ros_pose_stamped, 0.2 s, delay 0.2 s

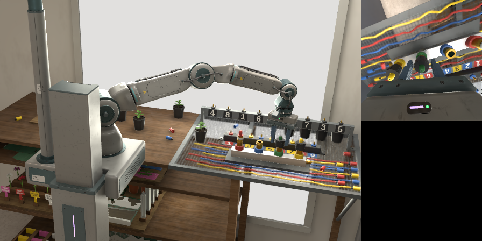R 390 -632 109, -1 0 -100, 22 97 0, 47. Base. Camera -1425 -670 962, 89 22 -40, 26 -97 3
pose: {position: {x: 0.3898, y: -0.6320, z: 0.1090}, orientation: {x: -0.113, y: -0.994, z: 0.000, w: 0.006}}
gripper: {position: 0.0475}
base: {forward: 0.0000, left: 0.0000, turn_left: 0.000}

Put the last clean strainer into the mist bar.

pose: {position: {x: 0.3963, y: -0.6052, z: 0.1689}, orientation: {x: -0.089, y: -0.996, z: -0.002, w: 0.008}}
base: {forward: 0.0001, left: 0.0000, turn_left: 0.000}
